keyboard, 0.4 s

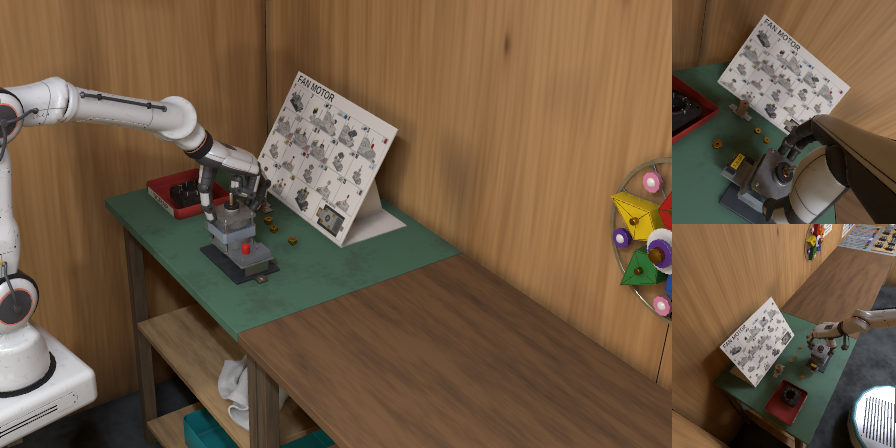R -211 1096 1999, 2 100 1, 82 -2 57, 77, tips 21 16 176, 34 113 178, 9 113 178, -14 61 79, -31 59 72. Camera 1217, 1 49 87, 100 -2 0

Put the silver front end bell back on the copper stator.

> f6 x14
